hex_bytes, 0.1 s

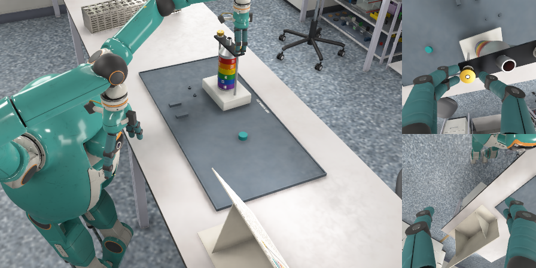R -184 741 792, 0 100 0, 33 0 94, 126, tips 0 -75 146, 12 74 147, -12 74 147. L 150 830 1471, 0 100 0, -11 0 99, 35, tips 0 27 145, 12 -25 146, -12 -25 146. Base. Camera 1108, 1 65 76, 100 -1 0

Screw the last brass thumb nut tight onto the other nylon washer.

80080080080080080000080080080080080080080080080080F80080180180352ABA0800800800800800800800800800800800800
